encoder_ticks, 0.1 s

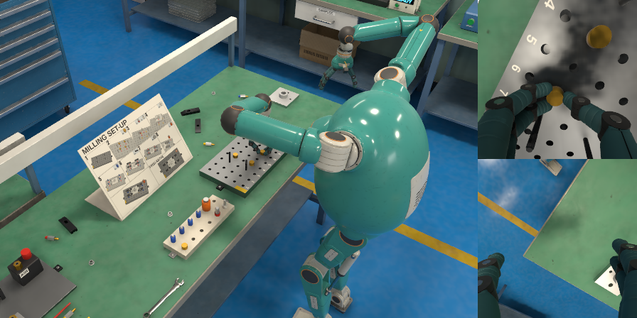R joints 84 115 -78 132 105 -78 -4, 284 -398 191, 1 1 -100, 78 63 1, 126, tips 0 -75 146, 12 74 147, -12 74 147. L joints 96 34 -95 97 -86 68 112, 401 15 46, -5 -1 -100, 86 51 -5, 11, tips 0 14 146, 12 -14 147, -12 -13 147. Torso joints 486. Base. Camera -370 1297 1311, 43 -62 -66, -82 -58 1
3001,3351,1161,3547,3238,1166,2006,126,0,-75,146,12,74,147,-12,74,147,3142,2434,970,3154,1070,2820,3319,11,0,14,146,12,-14,147,-12,-13,147,486,0,0,2048

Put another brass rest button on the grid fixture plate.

3001,3351,1161,3547,3238,1166,2006,126,0,-75,146,12,74,147,-12,74,147,3141,2433,970,3153,1069,2819,3319,0,0,1,141,12,-3,143,-12,-4,143,486,0,0,2048
